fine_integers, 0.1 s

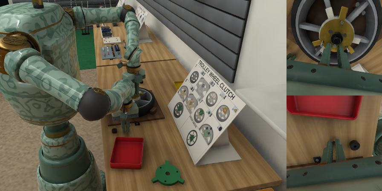R 368 -91 10, -1 0 -100, -95 -31 1, 8. L 392 104 86, 0 1 -100, 71 71 0, 17. Base. Camera 501 -909 679, -5 86 -51, 100 6 -1
36757,-9094,984,25381,-18419,-110,838,39202,10436,8637,-12035,-28984,-64,1738,0,0,0

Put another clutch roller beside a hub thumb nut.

36753,-9093,1029,25376,-18434,-107,24,39257,10440,8224,-12075,-29023,1,1738,2,4,-1
